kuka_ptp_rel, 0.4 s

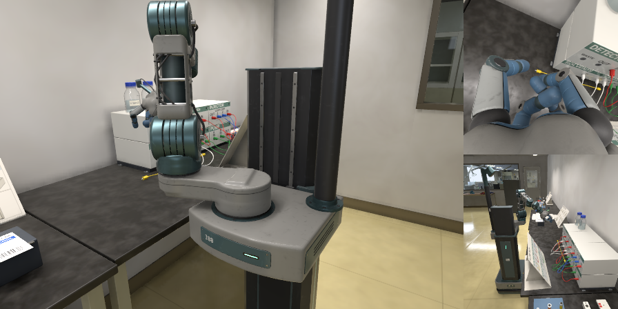R joints 71 74 -2 123 -36 25 86, -93 -530 1046, -2 -67 -74, -91 32 -26, 9, tips 0 -42 157, 3 0 151, 0 -13 138, 23 0 98. Torso joints 576. Base. Camera 607 357 1250, -78 -55 -29, -57 82 -2

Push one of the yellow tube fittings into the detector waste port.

PTP_REL {A1 -3.23, A2 -6.50, A3 9.36, A4 -5.57, A5 15.26, A6 -2.65, A7 13.68}
GRIP(17.1)
